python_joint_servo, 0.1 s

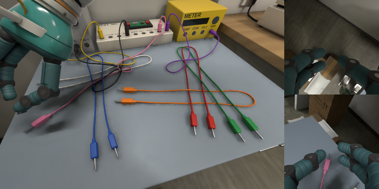R joints 107 18 -122 81 14 41 127, 335 154 89, -46 65 -60, 60 73 33, 19, tips 0 -18 146, 12 18 146, -12 18 147. L joints 111 88 -104 108 -92 83 -18, 449 424 239, 13 31 -94, 53 -82 -20, 18, tips 0 18 146, 12 -18 147, -12 -17 147. Torso joints 486. Base. Head -15 52. Camera 181 -19 235, 59 -15 -79, -25 -97 0
right.servo_j([1.862, 0.322, -2.126, 1.410, 0.250, 0.720, 2.216])
right.gripper.move(0.019)
right.move_thumb(0.000, -0.018, 0.146)
right.move_index(0.012, 0.018, 0.146)
right.move_middle(-0.012, 0.018, 0.147)
left.servo_j([1.938, 1.533, -1.817, 1.881, -1.598, 1.444, -0.322])
left.gripper.move(0.018)
left.move_thumb(0.000, 0.018, 0.146)
left.move_index(0.012, -0.018, 0.147)
left.move_middle(-0.012, -0.017, 0.147)
torso.move(0.486)
base.move(0.000, 0.000, 0.000)
head.move(-0.254, 0.913)

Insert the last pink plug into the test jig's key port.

right.servo_j([1.778, 0.290, -2.128, 1.343, 0.234, 0.731, 2.169])
right.move_thumb(0.000, -0.019, 0.146)
right.move_index(0.012, 0.018, 0.147)
head.move(-0.251, 0.912)
